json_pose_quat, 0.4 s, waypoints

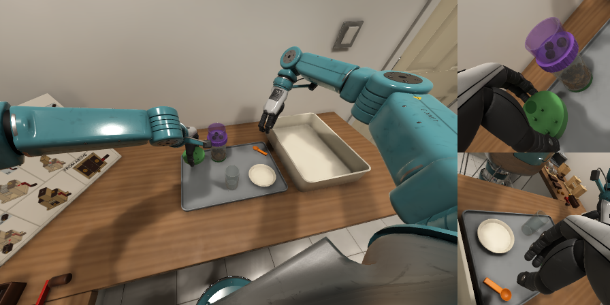R 512 -360 968, -1 2 -100, -42 91 2, 20, tips 15 29 125, 21 64 126, 4 64 126. L 533 -71 935, 0 0 -100, -92 38 0, 68, tips 15 -4 124, 22 -88 126, 4 -88 125. Base. Head -24 47. Camera 152 -33 1332, 62 -28 -74, -41 -91 0
{"right": {"position": [0.512, -0.360, 0.968], "rotation": [0.001, 0.217, -0.976, -0.009], "gripper": 0.020, "thumb": [0.015, 0.029, 0.125], "index": [0.021, 0.064, 0.126], "middle": [0.004, 0.064, 0.126]}, "left": {"position": [0.533, -0.071, 0.935], "rotation": [0.001, 0.557, -0.831, 0.001], "gripper": 0.068, "thumb": [0.015, -0.004, 0.124], "index": [0.022, -0.088, 0.126], "middle": [0.004, -0.088, 0.125]}, "base": [0.000, 0.000, 0.000], "head": [-0.423, 0.825]}

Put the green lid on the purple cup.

{"right": {"rotation": [0.000, 0.214, -0.977, -0.009], "middle": [0.004, 0.065, 0.126]}, "left": {"position": [0.553, -0.119, 1.021], "rotation": [0.000, 0.516, -0.857, 0.002], "gripper": 0.054, "thumb": [0.017, -0.035, 0.121], "index": [0.021, -0.068, 0.124], "middle": [0.004, -0.077, 0.124]}, "base": [0.000, -0.001, 0.000]}
